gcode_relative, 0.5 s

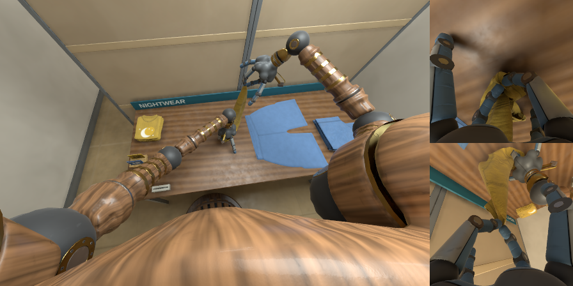R 711 -289 407, 24 51 -83, -14 86 49, 0, tips 0 -11 176, 115 0 177, 0 5 173, -116 0 177. L 598 -180 16, 1 -1 -100, -31 95 -1, 0, tips 0 13 172, 129 0 171, 0 -5 167, -128 0 170. Base. Camera 100 -15 970, 44 -7 -89, -16 -99 0

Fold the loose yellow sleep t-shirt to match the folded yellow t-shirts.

T2 G91 G1 X1.1 Y-4.5 Z0.2 A-0.4 B0.1 C0.0 S14.9
T2 M100 (thumb) 0.0 17.6 13.5
T2 M100 (index) 19.5 0.0 -14.6
T2 M100 (middle) 0.0 -26.4 21.3
T2 M100 (ring) -17.7 0.0 -11.7
